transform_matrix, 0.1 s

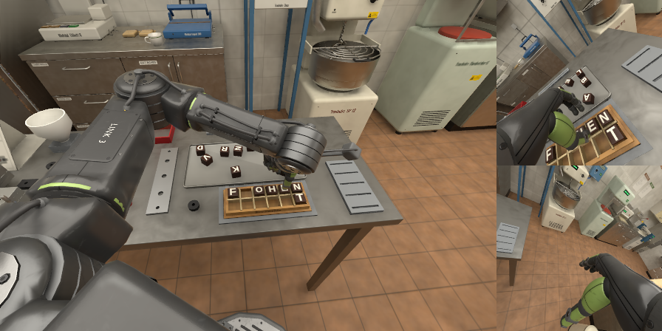R 391 -413 348, 0 0 -100, 100 0 0, 96, tips 15 -12 123, 21 106 124, 4 106 125, -13 107 122, -28 104 102. L 451 108 66, 0 1 -100, -87 -50 -1, 37, tips 15 -21 124, 24 -72 125, 6 -73 126, -10 -41 65, -22 -39 59. Base. Head 27 47. Camera 94 33 485, 61 31 -73, 45 -89 0
right matrix: 0.000 1.000 -0.002 0.391 1.000 0.000 0.003 -0.413 0.003 -0.002 -1.000 0.348; gripper: 0.096; thumb: 0.015 -0.012 0.123; index: 0.021 0.106 0.124; middle: 0.004 0.106 0.125; ring: -0.013 0.107 0.122; little: -0.028 0.104 0.102
left matrix: 0.500 -0.866 0.004 0.451 -0.866 -0.500 0.006 0.108 -0.003 -0.006 -1.000 0.066; gripper: 0.037; thumb: 0.015 -0.021 0.124; index: 0.024 -0.072 0.125; middle: 0.006 -0.073 0.126; ring: -0.010 -0.041 0.065; little: -0.022 -0.039 0.059
base: 0.000 0.000 0.000
head: 0.463 0.812

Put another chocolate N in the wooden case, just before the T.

right matrix: 0.000 1.000 -0.001 0.391 1.000 0.000 0.001 -0.413 0.001 -0.001 -1.000 0.348
left matrix: 0.462 -0.887 0.003 0.468 -0.887 -0.462 0.007 0.145 -0.004 -0.006 -1.000 0.085; middle: 0.006 -0.074 0.126; ring: -0.010 -0.040 0.066; little: -0.021 -0.039 0.059
